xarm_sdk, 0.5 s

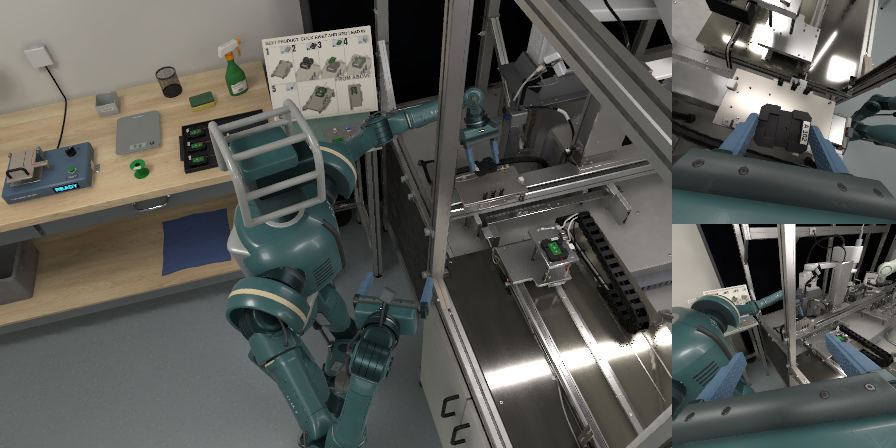R 328 -141 432, 3 96 -28, 99 1 15, 110. L 454 545 101, 32 -47 -82, -82 -57 0, 70. Base. Camera 450 -717 1368, -24 58 -78, 96 27 -9
right.set_servo_cartesian([327.5, -141.1, 432.0, 152.0, -71.2, 117.5])
right.set_gripper_position(850)
left.set_servo_cartesian([454.3, 545.0, 100.9, 180.0, -34.6, -55.5])
left.set_gripper_position(538)
base.move(0.0, 0.0, 0.0)

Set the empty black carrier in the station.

right.set_servo_cartesian([327.5, -141.3, 431.9, 151.9, -71.3, 117.6])
left.set_servo_cartesian([481.3, 531.6, 85.0, 179.8, -32.2, -61.5])
left.set_gripper_position(461)
base.move(-0.1, 0.0, 0.0)
